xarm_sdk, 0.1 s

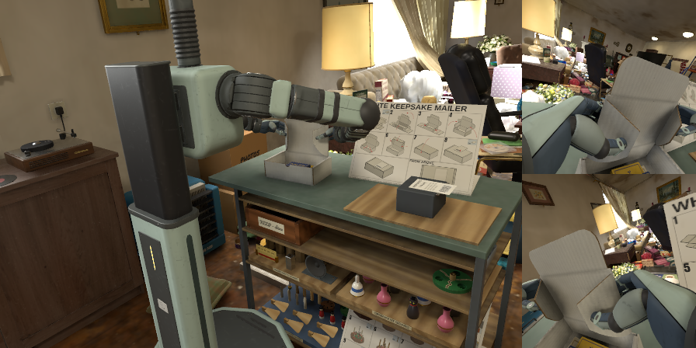R 608 -33 874, -9 92 -37, 100 10 0, 32, tips 12 17 104, 18 62 105, 3 61 105, -11 63 102. L 592 121 876, 9 -92 -38, -99 -10 1, 32, tips 12 -17 104, 17 -62 106, 3 -61 106, -11 -62 102. Base. Camera -615 -872 1283, 67 65 -35, 67 -74 -9
right.set_servo_cartesian([608.1, -33.1, 874.3, -179.5, -68.1, 95.0])
right.set_gripper_position(337)
right.move_thumb(12.1, 16.9, 104.4)
right.move_index(17.6, 61.7, 105.1)
right.move_middle(3.4, 61.2, 105.0)
right.move_ring(-10.6, 62.6, 102.4)
left.set_servo_cartesian([591.6, 120.6, 875.7, 178.6, -67.4, -82.9])
left.set_gripper_position(335)
left.move_thumb(11.7, -17.1, 104.2)
left.move_index(17.5, -61.6, 105.6)
left.move_middle(3.4, -61.4, 105.8)
left.move_ring(-10.8, -62.5, 102.3)
base.move(0.0, 0.0, 0.0)

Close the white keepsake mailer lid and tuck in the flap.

right.set_servo_cartesian([606.5, -11.8, 872.2, -179.5, -68.1, 95.0])
right.set_gripper_position(333)
right.move_thumb(12.8, 16.7, 104.3)
right.move_index(17.3, 61.4, 105.1)
right.move_middle(3.4, 60.4, 105.0)
right.move_ring(-10.7, 62.1, 102.3)
left.set_servo_cartesian([594.1, 101.0, 873.6, 178.5, -67.4, -82.7])
left.set_gripper_position(334)
left.move_thumb(13.7, -17.1, 105.2)
left.move_index(17.4, -61.5, 105.8)
left.move_middle(3.4, -61.3, 105.8)
left.move_ring(-10.8, -62.4, 102.3)
